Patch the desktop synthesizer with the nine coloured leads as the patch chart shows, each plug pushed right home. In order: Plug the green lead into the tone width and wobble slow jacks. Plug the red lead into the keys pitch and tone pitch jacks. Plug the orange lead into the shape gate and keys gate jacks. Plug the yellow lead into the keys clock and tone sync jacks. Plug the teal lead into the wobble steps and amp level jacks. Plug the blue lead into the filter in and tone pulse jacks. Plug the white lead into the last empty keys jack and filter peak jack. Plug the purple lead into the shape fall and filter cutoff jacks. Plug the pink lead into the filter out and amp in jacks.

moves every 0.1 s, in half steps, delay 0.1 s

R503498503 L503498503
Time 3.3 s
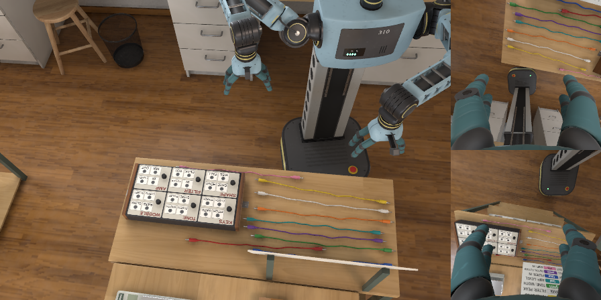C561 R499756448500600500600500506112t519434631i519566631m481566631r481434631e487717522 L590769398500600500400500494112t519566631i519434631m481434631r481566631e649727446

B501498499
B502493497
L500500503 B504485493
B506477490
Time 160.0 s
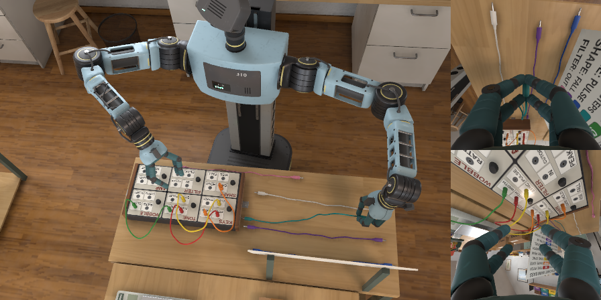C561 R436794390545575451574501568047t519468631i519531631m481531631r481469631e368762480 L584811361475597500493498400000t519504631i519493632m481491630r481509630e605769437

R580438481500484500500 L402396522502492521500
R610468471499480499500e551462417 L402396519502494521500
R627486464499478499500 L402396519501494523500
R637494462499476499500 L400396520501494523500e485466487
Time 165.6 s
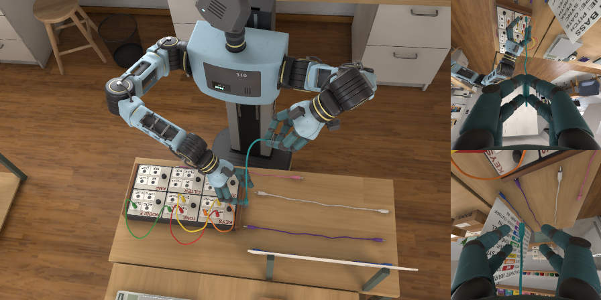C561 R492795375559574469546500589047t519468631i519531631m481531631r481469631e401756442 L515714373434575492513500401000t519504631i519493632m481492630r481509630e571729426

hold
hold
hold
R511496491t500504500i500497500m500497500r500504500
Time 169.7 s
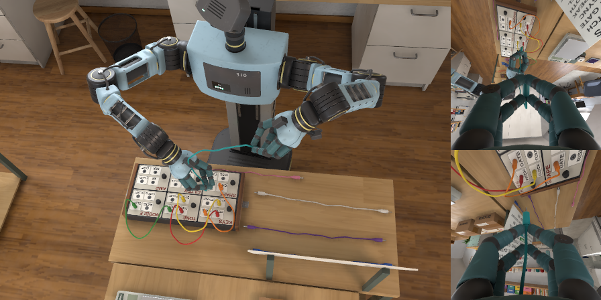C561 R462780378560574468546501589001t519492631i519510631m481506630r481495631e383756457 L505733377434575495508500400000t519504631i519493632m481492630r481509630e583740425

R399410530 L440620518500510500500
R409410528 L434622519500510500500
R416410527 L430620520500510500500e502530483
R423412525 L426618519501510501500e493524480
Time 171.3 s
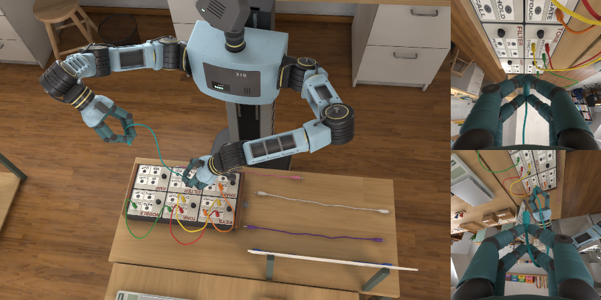C561 R418733392560574469546500589001t519492631i519510631m481506630r481495631e382742467 L449798389434575508489500401000t519504631i519493632m481492630r481509630e559752407

R470478516 L388526525i500512495m500503499r500496499
R477486514 L408516521t500492497i500514494m500505498r500494498
R484492512 L429508516t500491496i500515493m500507497r500493497
L457502512t500494497i500512495m500504498r500496498
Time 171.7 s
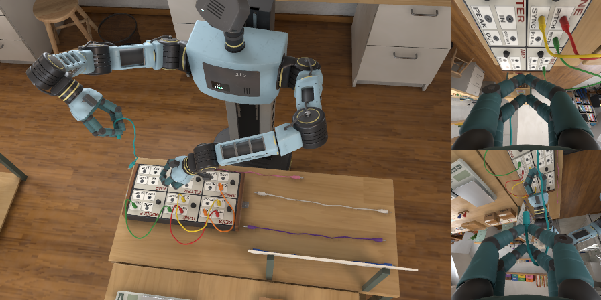C561 R412729394560574469546500589001t519492631i519510631m481506630r481495631e383741467 L430803393434575509487500401000t519504631i519493632m481494629r481507629e541753406

R499498504501500501500 Lt500498498i500508497m500500499r500500499
Li500507497m500499500r500500499
Lm500501500r500499500
Lm500501500r500499500
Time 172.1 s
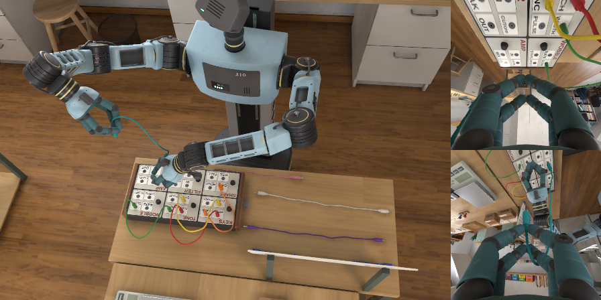C561 R411728395559574469546500589001t519492631i519510631m481506630r481495631e383740467 L424804395434574508488500401000t519505631i519493632m481493629r481507629e536753406

Lt500497499
Li500506497
Lt500498499
R506498503 L506498500
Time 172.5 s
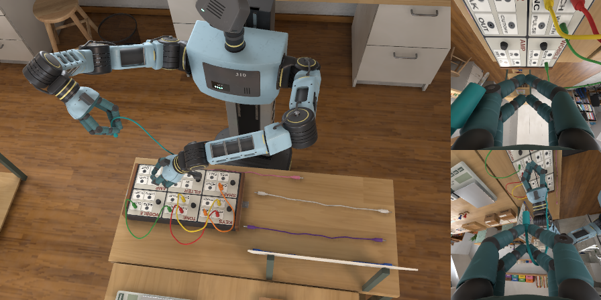C561 R411728395559574469546500589001t519492631i519510631m481506630r481495631e383740467 L424804395434574508488500401000t519506631i519493632m481493630r481508630e536753406

R509498502
Li500505497
hold
hold
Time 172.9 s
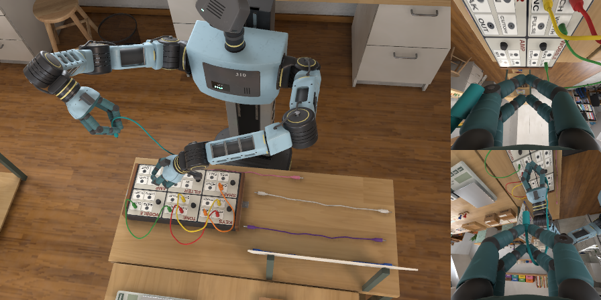C561 R411728395559574469547500589001t519492631i519510631m481506630r481495631e383740467 L425804394434574508488500401000t519506631i519493632m481493630r481508630e536753406

hold
hold
hold
Lt500498499i500505498
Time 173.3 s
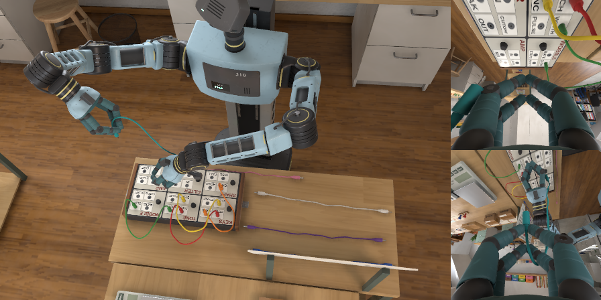C561 R411728395559574469546500589001t519492631i519510631m481506630r481495631e383740467 L425804394434574508488500401000t519506631i519493631m481493630r481508630e536753406

hold
hold
hold
hold
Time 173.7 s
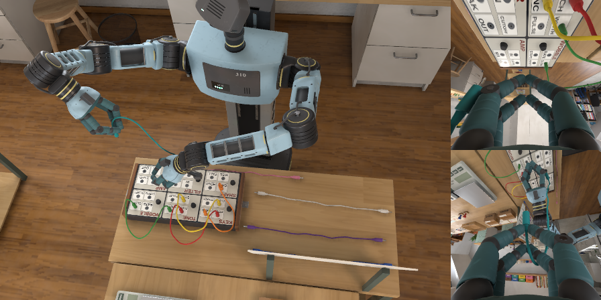C561 R411728395559574469546500589001t519492631i519510631m481506630r481495631e383740467 L425804394434574508488500401000t519506631i519493631m481493630r481508630e536753406

Lt500499499
Li500504498
hold
hold
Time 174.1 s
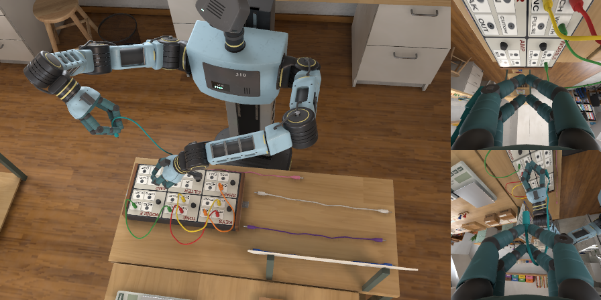C561 R411728395559574469546500589001t519492631i519510631m481506630r481495631e383740467 L425804394434574508488500401000t519506631i519493631m481493630r481508630e536753406

Li500504498
hold
R503496503 Lt500499499i500503498
R503482503 Lt500508501i500493500m500493501r500507501
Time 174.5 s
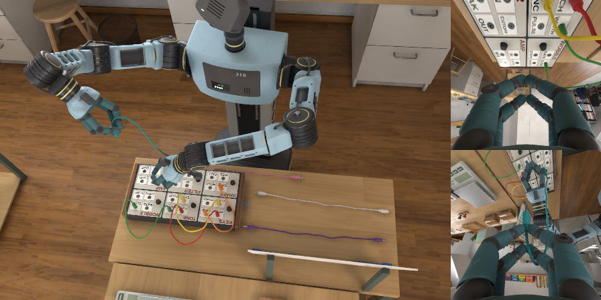C561 R411728395559574469546500589001t519492631i519510631m481506630r481495631e383740467 L425804394434574508488500401000t519506630i519493631m481493630r481508630e536753406

R503468503 Lt500523502i500477502m500480502r500520502
R506456503 Lt500530501i500469501m500473502r500527502
R506450503 L506498503m500477501
R504452501 L513494501i500486499m500485500r500513500
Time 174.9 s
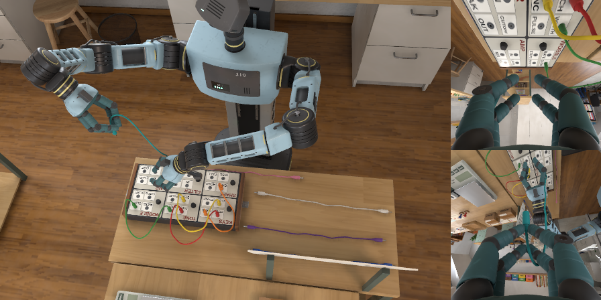C561 R411724395559574469546500589001t519492631i519510631m481506630r481495631e386738465 L425804394434574508488500401034t519526632i519476632m481478632r481523632e536753406

R508462500503498500500e570454480 L520492499m500492499r500506499
R507466501e583448486 L527488500m500497499
R506468505499500501500e579452491 L535484500t500499500
R500468508493504502500e556468495 L542478498500502500500i500501500
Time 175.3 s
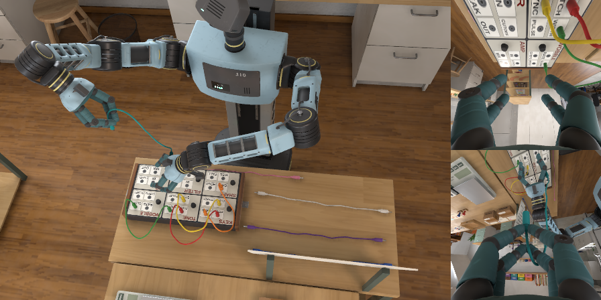C561 R412718394560575472545497589001t519492631i519510631m481506630r481495631e397730462 L427803394434574508488500401059t519538631i519463632m481463631r481535631e538752406

Re530486497 L538482500
L524488500
hold
hold
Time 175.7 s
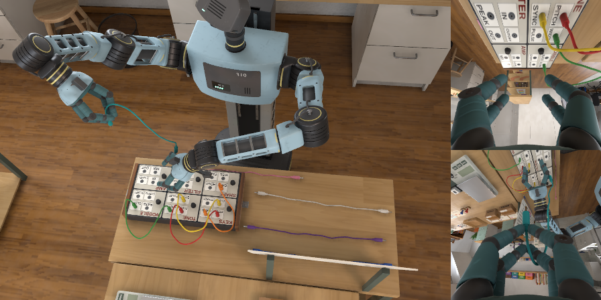C561 R412714395559574468547501589001t519492631i519510631m481506630r481495631e404726462 L433800394434574508487500401058t519537631i519463632m481464631r481536631e544751406

hold
L503498503
hold
hold
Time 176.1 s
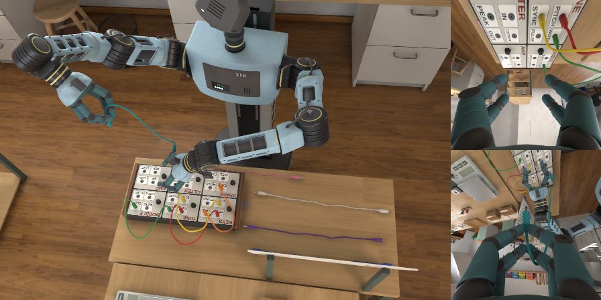C561 R411714395559574468547500588001t519492631i519510631m481506630r481495631e404726462 L433800393434574509487500401057t519537631i519463632m481464631r481536631e544751406

hold
L503498503
hold
hold
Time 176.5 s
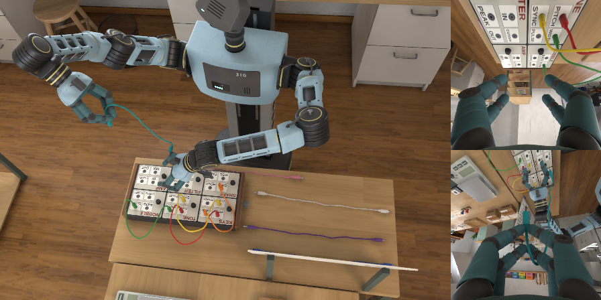C561 R411714395559574468547500588001t519492631i519510631m481506630r481495631e404726462 L433800394434574509487500401057t519537631i519463632m481464631r481536631e544751406

hold
hold
hold
L511494499
